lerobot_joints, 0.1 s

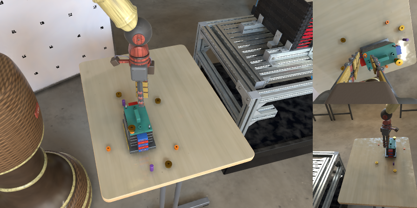R joints 6 22 38 87 0 33 7, 594 -62 848, 0 0 -100, -23 -97 0, 36. Torso joints 238. Camera 512 -713 1538, 14 66 -74, 98 -20 1
{"j1.pos": 6.3, "j2.pos": 22.5, "j3.pos": 37.7, "j4.pos": 86.5, "j5.pos": -0.2, "j6.pos": 32.8, "j7.pos": 7.4, "grip.pos": 28, "t1.pos": 237.6}

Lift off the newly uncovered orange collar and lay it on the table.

{"j1.pos": 6.3, "j2.pos": 24.0, "j3.pos": 38.3, "j4.pos": 85.8, "j5.pos": -0.3, "j6.pos": 31.5, "j7.pos": 7.9, "grip.pos": 22, "t1.pos": 237.6}
